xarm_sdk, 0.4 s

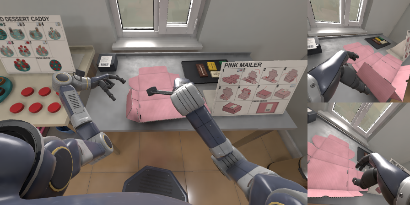R 455 -22 967, 17 0 -98, 98 -1 17, 31, tips 15 24 125, 24 70 126, 6 70 125, -10 40 66, -21 39 60. L 482 267 911, -7 -76 -65, -100 10 0, 96, tips 15 12 123, 24 -106 124, 6 -106 125, -10 -41 66, -21 -39 59. Base. Head 10 57. Camera 103 14 1429, 54 10 -84, 18 -98 0
right.set_servo_cartesian([455.1, -22.3, 967.2, 170.0, -0.3, 89.4])
right.set_gripper_position(274)
right.move_thumb(14.6, 23.9, 124.7)
right.move_index(23.6, 69.8, 125.6)
right.move_middle(6.2, 69.7, 125.3)
right.move_ring(-9.9, 40.1, 66.3)
right.move_little(-21.2, 39.3, 59.6)
left.set_servo_cartesian([482.3, 266.7, 911.2, 179.8, -49.8, -95.4])
left.set_gripper_position(850)
left.move_thumb(15.4, 12.2, 123.0)
left.move_index(23.7, -105.7, 123.9)
left.move_middle(6.3, -106.1, 125.1)
left.move_ring(-9.7, -40.5, 65.9)
left.move_little(-21.5, -39.3, 59.2)
base.move(0.0, 0.0, 0.0)
head.move(10.4, 56.5)

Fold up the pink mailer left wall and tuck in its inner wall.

right.set_servo_cartesian([414.0, -4.1, 932.6, 166.1, -0.1, 98.1])
right.set_gripper_position(272)
right.move_thumb(14.7, 23.7, 124.7)
right.move_index(24.1, 69.8, 125.1)
right.move_middle(6.0, 69.8, 125.4)
right.move_ring(-9.9, 40.1, 66.4)
right.move_little(-21.4, 39.3, 59.1)
left.set_servo_cartesian([497.8, 303.7, 883.5, 179.4, -46.1, -93.8])
left.set_gripper_position(848)
left.move_thumb(15.4, 12.3, 123.3)
left.move_index(23.7, -106.1, 124.2)
left.move_middle(6.3, -106.3, 125.1)
left.move_ring(-9.8, -40.6, 65.2)
left.move_little(-21.3, -39.3, 59.3)
